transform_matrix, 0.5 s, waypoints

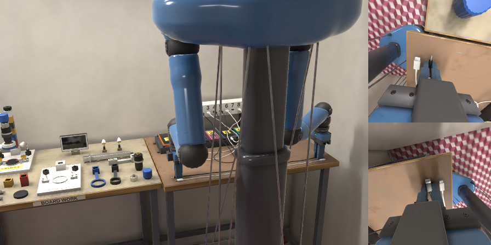R 251 -468 832, 0 0 -100, -100 0 0, 15. L 252 205 832, 0 0 -100, 100 -1 0, 8. Base. Camera -1200 526 1608, 91 -22 -34, -24 -97 -3
right matrix: -0.003 -1.000 -0.005 0.251 -1.000 0.003 -0.003 -0.468 0.003 0.005 -1.000 0.832; gripper: 0.015
left matrix: 0.010 1.000 0.003 0.252 1.000 -0.010 0.000 0.205 0.000 0.003 -1.000 0.832; gripper: 0.008
base: 0.000 0.000 0.000

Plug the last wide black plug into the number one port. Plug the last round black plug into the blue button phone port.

right matrix: -0.003 -1.000 0.002 0.265 -1.000 0.003 0.002 -0.451 -0.002 -0.002 -1.000 0.862; gripper: 0.000
left matrix: 0.081 0.997 0.001 0.262 0.997 -0.081 -0.003 0.203 -0.003 0.001 -1.000 0.862; gripper: 0.000
